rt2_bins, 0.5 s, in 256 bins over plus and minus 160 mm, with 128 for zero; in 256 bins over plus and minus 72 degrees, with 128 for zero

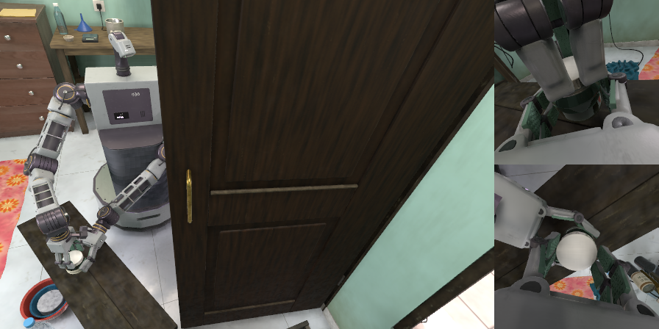R 677 -303 503, 0 0 -100, 93 -37 0, 66. L 679 -304 447, 77 -59 -23, -61 -79 -1, 72. Camera 1437 15 1562, -68 36 -64, 37 92 12

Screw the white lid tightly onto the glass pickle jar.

0 129 128 128 128 128 110 137 128 128 128 128 128 128 123
